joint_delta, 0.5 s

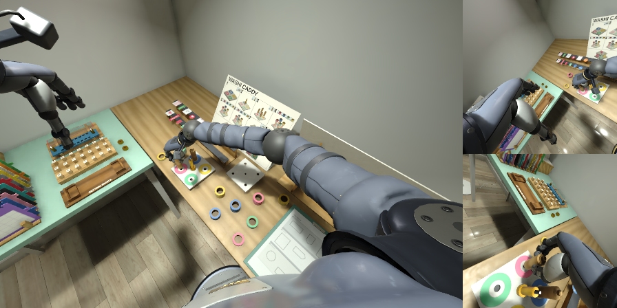R joints 62 8 -82 50 74 -39 -14, 640 36 91, 0 0 -100, 60 80 0, 16, tips 16 32 124, 24 63 125, 7 64 125, -10 43 56, -22 42 51. L joints 103 51 -72 123 77 -98 69, 474 173 496, 0 0 -100, -100 0 0, 96, tips 15 12 123, 21 -106 124, 4 -106 125, -13 -107 122, -28 -104 102. Torso joints 847. Base. Head -20 52. Camera 121 -25 731, 58 -21 -79, -34 -94 0

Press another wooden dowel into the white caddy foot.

R496498501495499505495485t502526490i498487495m499486494r500499500l500500500 B500500500 E501500
